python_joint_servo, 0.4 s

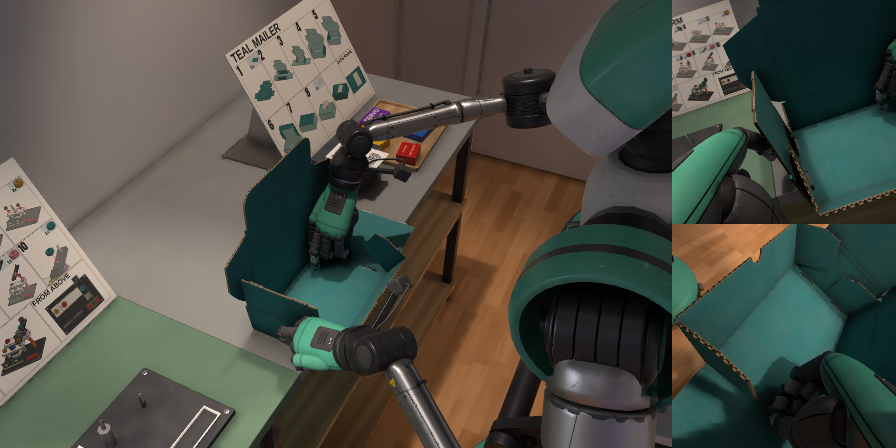R joints 73 40 -75 87 84 -69 -49, 524 -126 767, 5 -27 -96, 2 96 -27, 0, tips 17 44 124, 22 56 120, 3 58 116, -14 107 121, -27 89 109. L joints -5 34 -15 136 14 -60 47, 430 131 792, 17 -36 -92, -98 -8 -15, 96, tips 15 10 124, 23 -101 126, 7 -104 125, -9 -40 67, -21 -39 60. Torso joints 204. Base. Camera 84 734 1635, 36 -68 -64, -89 -46 -1
right.servo_j([1.271, 0.698, -1.307, 1.520, 1.458, -1.205, -0.847])
right.gripper.move(0.000)
right.move_thumb(0.017, 0.044, 0.124)
right.move_index(0.022, 0.056, 0.120)
right.move_middle(0.003, 0.058, 0.116)
right.move_ring(-0.014, 0.107, 0.121)
right.move_little(-0.027, 0.089, 0.109)
left.servo_j([-0.081, 0.599, -0.254, 2.367, 0.249, -1.042, 0.828])
left.gripper.move(0.096)
left.move_thumb(0.015, 0.010, 0.124)
left.move_index(0.023, -0.101, 0.126)
left.move_middle(0.007, -0.104, 0.125)
left.move_ring(-0.009, -0.040, 0.067)
left.move_little(-0.021, -0.039, 0.060)
torso.move(0.204)
base.move(0.000, 0.000, 0.000)

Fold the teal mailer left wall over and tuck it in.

right.servo_j([1.271, 0.674, -1.324, 1.478, 1.450, -1.222, -0.850])
right.move_thumb(0.021, 0.072, 0.108)
right.move_index(0.021, 0.046, 0.115)
right.move_middle(0.005, 0.049, 0.112)
right.move_ring(-0.013, 0.111, 0.120)
right.move_little(-0.027, 0.088, 0.109)
left.servo_j([0.069, 0.413, -0.467, 2.355, -0.152, -1.339, 0.925])
left.move_index(0.025, -0.104, 0.125)
left.move_ring(-0.010, -0.040, 0.067)
